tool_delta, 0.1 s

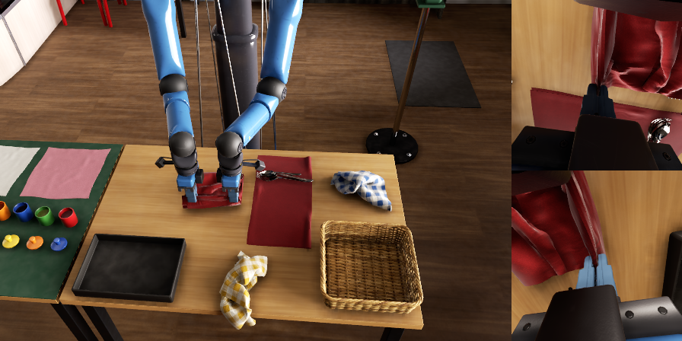R -241 1085 942, 0 100 -4, -10 -4 -99, 6. L -106 1085 937, -1 100 -3, 10 3 99, 3. Base. Camera 1156, -2 72 70, 100 3 0

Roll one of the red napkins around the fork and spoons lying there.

R495473485497500500498 L505526485503500500501 B500500500
